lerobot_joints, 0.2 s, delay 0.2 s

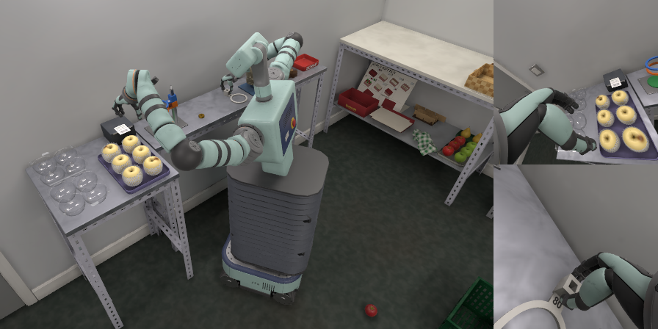R joints 106 119 -124 124 -138 40 -129, 410 -476 878, 1 0 -100, 97 -23 1, 28, tips 13 17 105, 17 58 106, 4 58 106. L joints -41 122 86 100 133 -92 68, 468 303 1202, 0 -17 -99, -100 -1 0, 58, tips 12 -4 104, 18 -75 105, 3 -75 106. Torso joints 196. Base. Camera -266 1193 1947, 23 -70 -67, -95 -33 1
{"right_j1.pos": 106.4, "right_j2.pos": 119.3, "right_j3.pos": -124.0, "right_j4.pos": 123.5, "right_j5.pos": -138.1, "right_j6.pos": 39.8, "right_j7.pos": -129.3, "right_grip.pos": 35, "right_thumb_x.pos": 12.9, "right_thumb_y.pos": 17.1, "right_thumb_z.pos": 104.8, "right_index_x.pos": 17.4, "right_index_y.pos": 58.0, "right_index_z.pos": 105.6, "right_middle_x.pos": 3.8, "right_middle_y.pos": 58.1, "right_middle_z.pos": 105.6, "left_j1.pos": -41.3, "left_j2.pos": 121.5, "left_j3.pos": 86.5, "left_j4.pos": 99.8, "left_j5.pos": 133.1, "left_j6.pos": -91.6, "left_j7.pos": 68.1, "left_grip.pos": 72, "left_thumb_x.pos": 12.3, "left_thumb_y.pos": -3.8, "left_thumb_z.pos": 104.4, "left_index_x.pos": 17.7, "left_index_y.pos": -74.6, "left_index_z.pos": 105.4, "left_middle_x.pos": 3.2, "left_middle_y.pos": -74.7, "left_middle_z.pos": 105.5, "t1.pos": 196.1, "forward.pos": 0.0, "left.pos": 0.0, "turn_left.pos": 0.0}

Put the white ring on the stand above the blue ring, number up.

{"right_j1.pos": 106.4, "right_j2.pos": 119.3, "right_j3.pos": -124.0, "right_j4.pos": 123.5, "right_j5.pos": -138.1, "right_j6.pos": 39.9, "right_j7.pos": -129.4, "right_grip.pos": 11, "right_thumb_x.pos": 17.9, "right_thumb_y.pos": 60.7, "right_thumb_z.pos": 82.8, "right_index_x.pos": 16.5, "right_index_y.pos": 29.0, "right_index_z.pos": 92.5, "right_middle_x.pos": 3.8, "right_middle_y.pos": 41.7, "right_middle_z.pos": 98.5, "left_j1.pos": -41.3, "left_j2.pos": 121.5, "left_j3.pos": 86.5, "left_j4.pos": 99.8, "left_j5.pos": 133.1, "left_j6.pos": -91.6, "left_j7.pos": 68.1, "left_grip.pos": 72, "left_thumb_x.pos": 12.6, "left_thumb_y.pos": -4.3, "left_thumb_z.pos": 104.4, "left_index_x.pos": 17.5, "left_index_y.pos": -74.4, "left_index_z.pos": 105.2, "left_middle_x.pos": 3.2, "left_middle_y.pos": -74.1, "left_middle_z.pos": 105.5, "t1.pos": 196.1, "forward.pos": 0.0, "left.pos": 0.1, "turn_left.pos": 0.0}
